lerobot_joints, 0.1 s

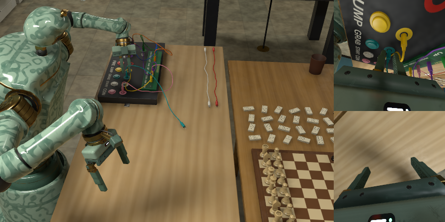R joints 137 82 -90 115 -136 128 -172, 489 -444 993, 32 -13 -94, -38 -92 -1, 110. L joints 122 107 -106 123 137 -87 -37, 387 393 824, 14 -49 -86, 96 27 1, 20. Torso joints 155. Base. Camera 693 -1248 1840, -5 80 -60, 100 7 1
{"right_j1.pos": 137.0, "right_j2.pos": 82.3, "right_j3.pos": -90.3, "right_j4.pos": 114.7, "right_j5.pos": -136.4, "right_j6.pos": 127.5, "right_j7.pos": -172.3, "right_grip.pos": 100, "left_j1.pos": 121.5, "left_j2.pos": 106.9, "left_j3.pos": -105.8, "left_j4.pos": 122.7, "left_j5.pos": 137.2, "left_j6.pos": -87.3, "left_j7.pos": -36.6, "left_grip.pos": 18, "t1.pos": 155.0, "forward.pos": 0.0, "left.pos": 0.0, "turn_left.pos": 0.0}

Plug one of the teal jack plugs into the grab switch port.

{"right_j1.pos": 137.0, "right_j2.pos": 82.3, "right_j3.pos": -90.3, "right_j4.pos": 114.6, "right_j5.pos": -136.4, "right_j6.pos": 127.5, "right_j7.pos": -172.3, "right_grip.pos": 100, "left_j1.pos": 120.7, "left_j2.pos": 107.7, "left_j3.pos": -98.7, "left_j4.pos": 123.4, "left_j5.pos": 140.2, "left_j6.pos": -92.7, "left_j7.pos": -28.4, "left_grip.pos": 18, "t1.pos": 155.0, "forward.pos": 0.0, "left.pos": 0.1, "turn_left.pos": 0.0}
